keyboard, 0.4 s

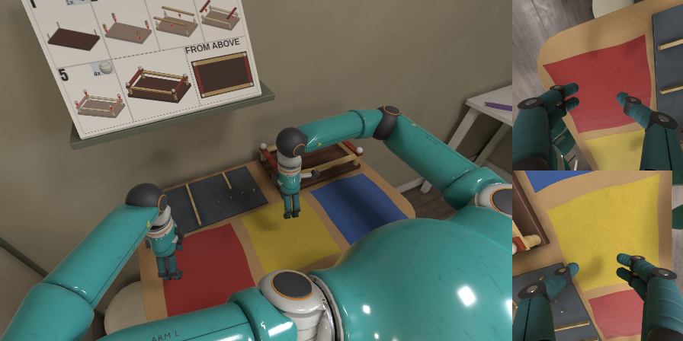R 74 611 487, 1 100 1, 17 0 -99, 54, tips 0 -36 146, 12 35 147, -12 35 147. L -221 612 316, 0 100 1, -7 -1 100, 54, tips 0 36 145, 12 -35 146, -12 -35 146. Base. Camera 719, -2 69 72, 100 3 0

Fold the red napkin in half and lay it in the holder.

R> a62 f16 s41 q5 L> a16 f15 s4 q10
